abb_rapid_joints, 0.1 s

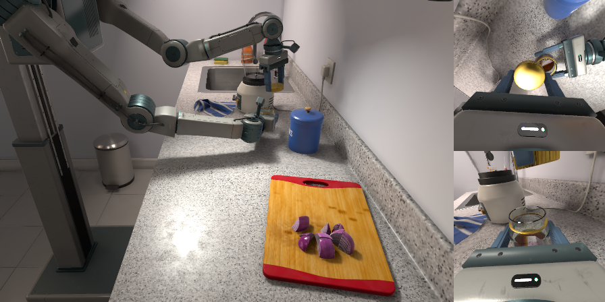R joints 35 -9 45 -101 61 -96, 752 55 52, 37 92 -14, 93 -38 0, 73. L joints 56 -15 52 -11 -103 142, 780 74 167, 12 2 -99, -73 -68 -10, 63. Torso joints 889. Camera 576 -1075 529, 2 87 -49, 100 -2 0
T_ROB_R: MoveAbsJ [35.4,-8.8,45.3,-101.5,60.9,-95.9], vmax, fine, tool0;
T_ROB_R: g_MoveTo 73.0;
T_ROB_L: MoveAbsJ [56.4,-15.3,52.3,-11.2,-102.8,141.8], vmax, fine, tool0;
T_ROB_L: g_MoveTo 63.2;
Set_torso [889.0];

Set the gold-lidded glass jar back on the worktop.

T_ROB_R: MoveAbsJ [35.5,-8.9,45.1,-101.5,60.9,-95.9], vmax, fine, tool0;
T_ROB_R: g_MoveTo 62.9;
T_ROB_L: MoveAbsJ [54.0,-17.3,50.2,-10.6,-104.9,142.9], vmax, fine, tool0;
T_ROB_L: g_MoveTo 53.3;
